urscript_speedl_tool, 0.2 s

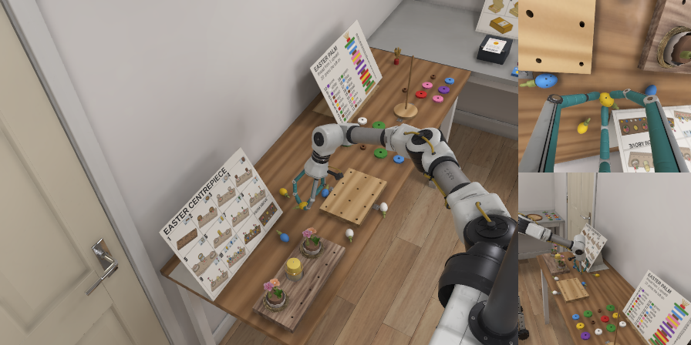R 30 1339 1168, -28 95 -12, -80 -31 -52, 23, tips 0 -17 199, 16 9 199, -16 10 199. Base. Camera 1388, -7 70 71, 100 10 0

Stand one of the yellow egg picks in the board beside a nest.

speedl(in_tool([0.010, 0.044, -0.093, -0.05, -0.03, -0.19]), a=5)
rq_move(243)
set_thumb([0.000, 0.000, 0.000])
set_index([0.000, 0.000, 0.000])
set_middle([0.000, 0.000, 0.000])
set_base([0.000, 0.000, 0.00])
